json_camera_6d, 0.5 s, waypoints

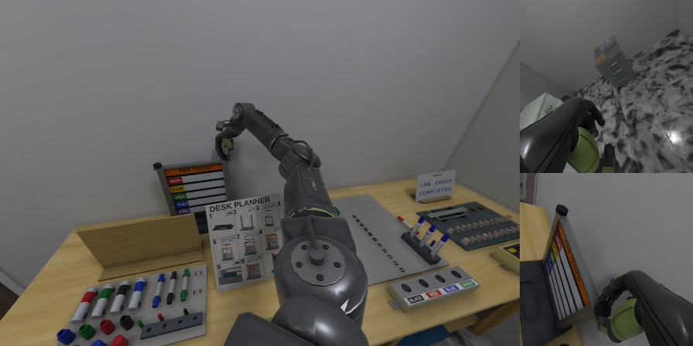R -146 -72 799, 1 85 52, -80 -31 52, 21, tips 15 30 124, 24 65 125, 6 66 124, -10 40 62, -21 39 56. L -684 493 -177, 3 85 53, 90 -25 35, 19, tips 17 -23 106, 17 -71 108, 6 -44 74, -10 -40 66, -21 -39 60. Base. Head -66 31. Camera 680, 0 -85 -52
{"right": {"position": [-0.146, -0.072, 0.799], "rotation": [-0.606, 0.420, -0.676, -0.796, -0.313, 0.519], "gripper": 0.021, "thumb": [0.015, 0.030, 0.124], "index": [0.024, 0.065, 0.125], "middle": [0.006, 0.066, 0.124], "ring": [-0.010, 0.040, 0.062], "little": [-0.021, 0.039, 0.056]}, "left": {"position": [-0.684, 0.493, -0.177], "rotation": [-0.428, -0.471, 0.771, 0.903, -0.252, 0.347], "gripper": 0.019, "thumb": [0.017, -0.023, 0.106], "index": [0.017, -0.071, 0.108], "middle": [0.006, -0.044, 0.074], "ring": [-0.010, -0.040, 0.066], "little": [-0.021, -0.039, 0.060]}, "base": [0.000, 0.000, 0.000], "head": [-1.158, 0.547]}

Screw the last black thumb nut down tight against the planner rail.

{"right": {"position": [-0.146, -0.071, 0.798], "rotation": [-0.981, 0.111, -0.161, -0.196, -0.508, 0.839], "gripper": 0.006, "thumb": [0.018, 0.056, 0.114], "index": [0.022, 0.051, 0.121], "middle": [0.005, 0.052, 0.119], "ring": [-0.010, 0.041, 0.058], "little": [-0.021, 0.039, 0.053]}, "left": {"position": [-0.684, 0.493, -0.178], "rotation": [-0.428, -0.471, 0.771, 0.903, -0.254, 0.346], "gripper": 0.020, "thumb": [0.017, -0.023, 0.106], "index": [0.017, -0.071, 0.108], "middle": [0.006, -0.044, 0.073], "ring": [-0.010, -0.041, 0.065], "little": [-0.021, -0.039, 0.060]}, "base": [0.000, 0.000, 0.000], "head": [-1.155, 0.547]}
